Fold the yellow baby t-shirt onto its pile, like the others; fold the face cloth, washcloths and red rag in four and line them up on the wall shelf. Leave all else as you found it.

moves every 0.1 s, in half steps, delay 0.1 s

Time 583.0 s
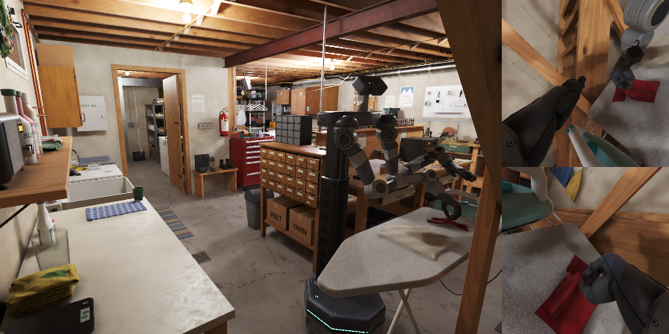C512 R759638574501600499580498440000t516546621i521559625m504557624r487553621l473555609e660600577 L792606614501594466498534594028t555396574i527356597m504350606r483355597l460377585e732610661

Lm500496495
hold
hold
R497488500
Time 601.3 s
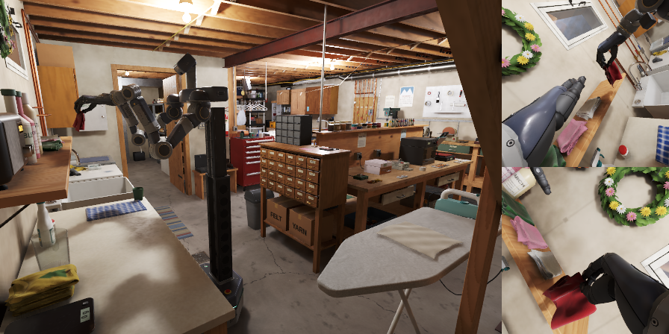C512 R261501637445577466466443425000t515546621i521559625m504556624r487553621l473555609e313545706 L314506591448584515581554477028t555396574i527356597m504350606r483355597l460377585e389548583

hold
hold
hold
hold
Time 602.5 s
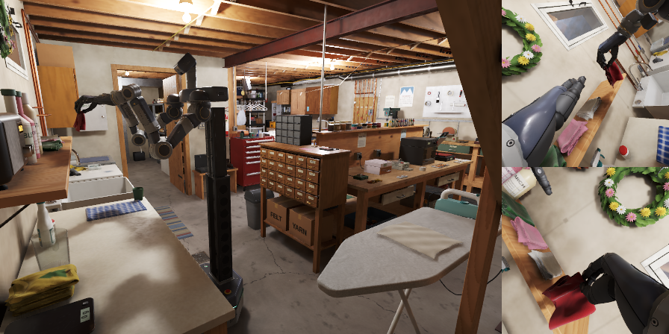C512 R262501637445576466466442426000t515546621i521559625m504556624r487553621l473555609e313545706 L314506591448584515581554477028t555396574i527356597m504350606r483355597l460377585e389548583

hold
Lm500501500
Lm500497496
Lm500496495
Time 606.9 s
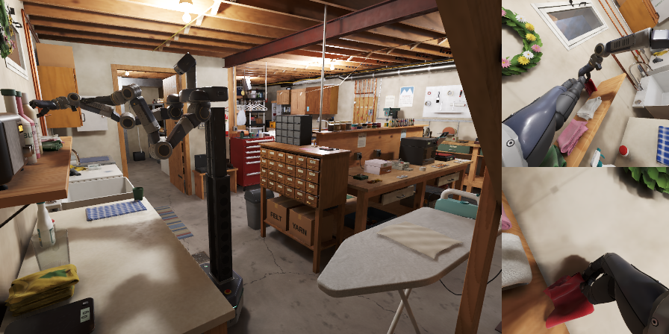C512 R213508609444575464473443422000t515546621i521559625m504556624r487553621l473555609e305515687 L314506591448584515581554477028t555396574i527356597m504350606r483355597l460377585e389548583

R515516511
R517514511
R517510511
R519506512
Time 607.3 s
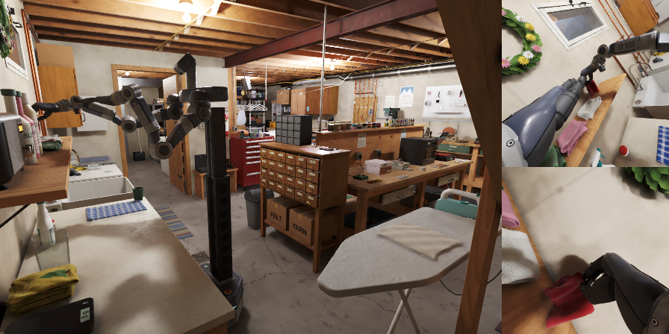C512 R215512610444575465474443422000t515546621i521559625m504556624r487553621l473555609e306521689 L314506591448584515581554477028t555396574i527356597m504350606r483355597l460377585e389548583

R522506512
R523506513
R522508512
R520508513e502518515
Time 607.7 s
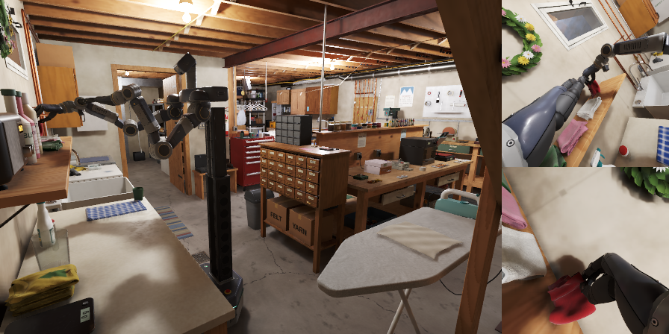C512 R219514613444575465474443422000t515546621i521559625m504556624r487553621l473555609e307527692 L314506591448584515581554477028t555396574i527356597m504350606r483355597l460377585e389548583

R519508512
R519510512
R519510512
R517510511 Lm500501500
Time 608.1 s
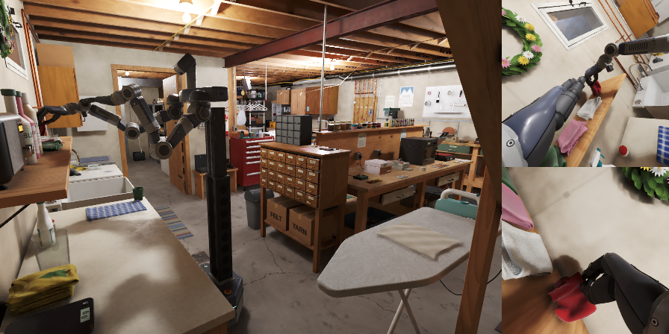C512 R222516615444575465474443422000t515546621i521559625m504556624r487553621l473555609e308532695 L314506591448584515581554477028t555396574i527356597m504350606r483355597l460377585e389548583

R517510508 Lm500497496
R513506507 Lm500496495
R509502505
hold
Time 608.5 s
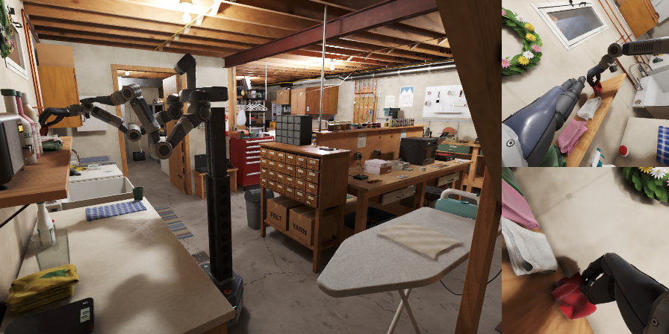C512 R225518616444575465474443422000t515546621i521559625m504556624r487553621l473555609e309536697 L314506591448584515581554477028t555396574i527356597m504350607r483355597l460377585e389548583

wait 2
Lm500501500
R503498500 Lm500497496
Lm500496495
R503498500
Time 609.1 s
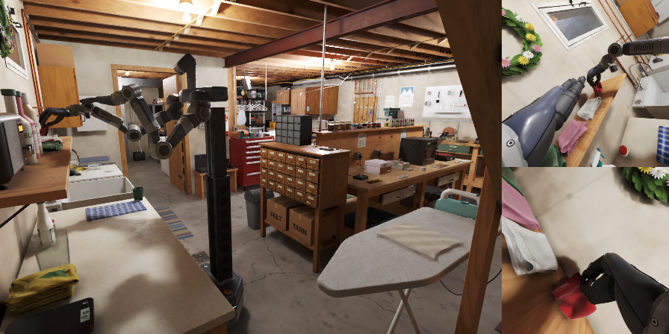C512 R225518617444575465474443422000t515546621i521559625m504556624r487553621l473555609e309536697 L314506591448584515581554477027t555396574i527356597m504352608r483355597l460377585e389548583

hold
hold
R498488496
R493478493 Lm500501500
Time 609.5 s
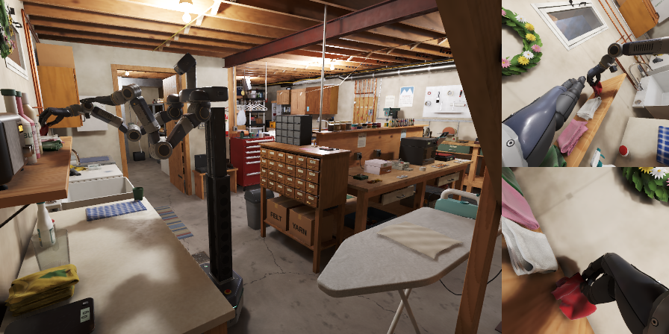C512 R225518616444575465474443422000t515546621i521559625m504556624r487553621l473555609e309536697 L314506591448584515581554477028t555396574i527356597m504350606r483355597l460377585e389548583

R491468492501500499500 Lm500497496
R494462492501502496500 Lm500496495
R508456500504502493500
R524458509505500491500
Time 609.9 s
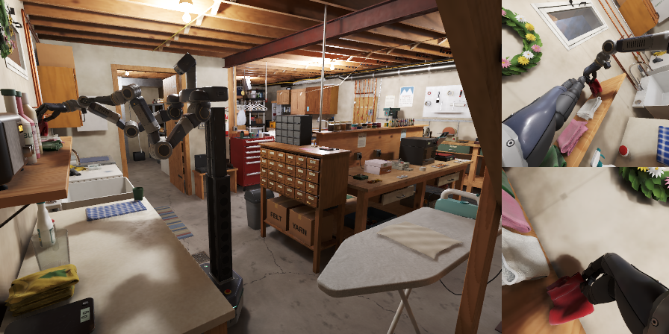C512 R223512614445576465472444422000t515546621i521559625m504556624r487553621l473555609e307529694 L314506591448584515581554477027t555396574i527356597m504351607r483355597l460377585e389548583

R533464517507500490500
R538472521507500490500
R541484524507500490500 Lm500501500
R544496527505502491500 Lm500497496
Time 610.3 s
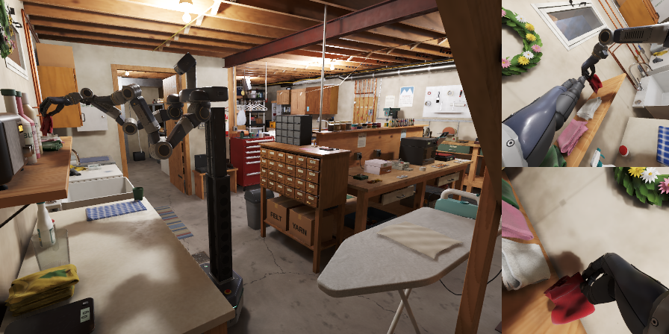C512 R229505617450581469468450419000t515546621i521559625m504556624r487553621l473555609e305525695 L314506591448584515581554477028t555396574i527356597m504350606r483355597l460377585e389548583

R545502528505502491500
R544502529507500490500
R542500528505500488500
R544498527505502488500
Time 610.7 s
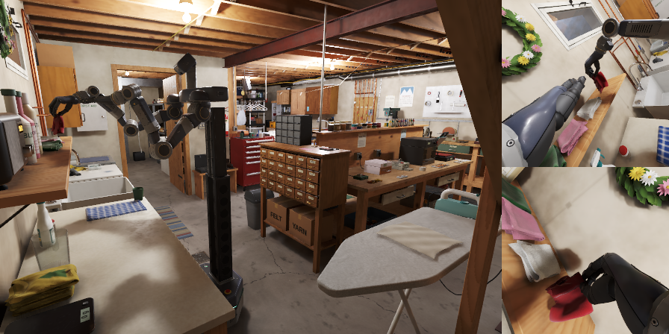C512 R238505623456586473464456418000t515546621i521559625m504556624r487553621l473555609e305528698 L314506591448584515581554477028t555396574i527356597m504350607r483355597l460377585e389548583

R545500528507502490500
R545500528507500490500
R545500528505500488500
R545500528505502488500e498500514
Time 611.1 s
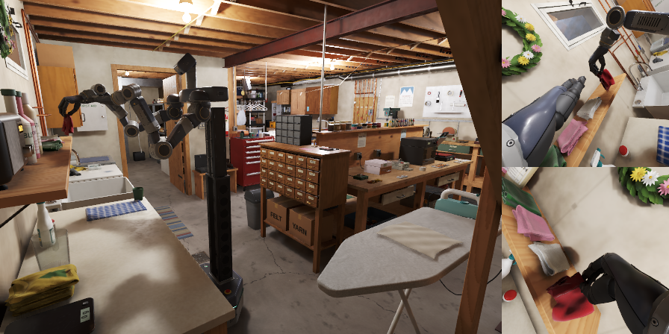C512 R248505630463590477460463416000t515546621i521559625m504556624r487553621l473555609e306529700 L314506591448584515581554477028t555396574i527356597m504350606r483355597l460377585e389548583

R545500528507502490500
R542502528507500490500
R536516523508500488500
R529532516508500488500
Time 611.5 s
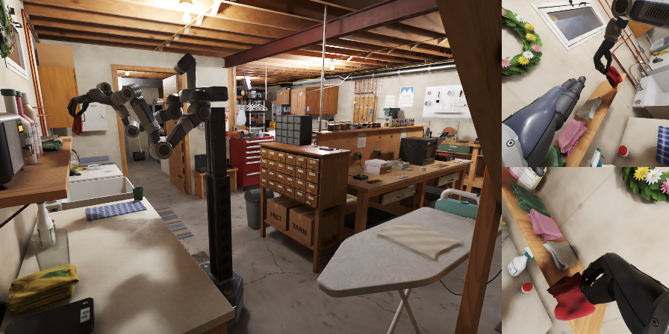C512 R258506635470594481456469415000t515546621i521559625m504556624r487553621l473555609e305530703 L314506591448584515581554477028t555396574i527356597m504350606r483355597l460377585e389548583

R523540513508500488500
R520542513508500488500
R513546507507500490500
R504548501505500491500
